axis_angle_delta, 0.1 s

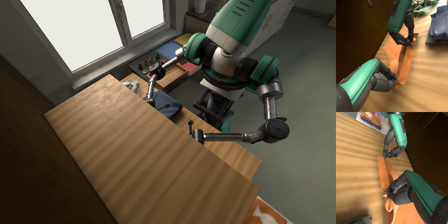R 568 -110 101, 0 0 -100, 60 80 0, 0, tips 14 36 125, 22 51 126, 3 52 126, -11 44 120, -28 48 109. L 583 44 104, 0 0 -100, -71 71 0, 0, tips 14 -39 125, 22 -50 125, 5 -50 125, -12 -47 122, -28 -49 109. Base. Camera 824 254 949, -41 -41 -81, -65 76 -6

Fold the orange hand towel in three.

right position: 0.0 0.0 0.0; gripper: 0.0; thumb: 0.8 4.9 -2.9; index: -0.4 -2.7 -1.5; middle: 0.3 -1.5 -0.8; ring: 0.0 -0.2 -0.1; little: 0.0 0.0 0.0
left position: 0.0 0.0 0.0; thumb: 0.7 -4.5 -2.8; index: -0.4 2.6 -1.4; middle: 0.0 1.3 -0.7; ring: 0.0 0.0 0.0; little: 0.0 0.0 0.0
base: -0.1 0.3 0.0
